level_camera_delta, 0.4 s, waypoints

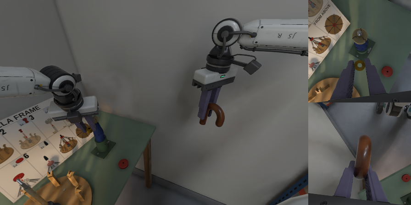R 181 295 368, 0 100 0, -89 0 -46, 22. L -262 380 382, -9 94 32, 96 0 27, 24. Base. Camera 600, 0 56 83, 100 0 0

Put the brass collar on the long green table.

R500500500500500500478 L530653468501455497496 B500500500
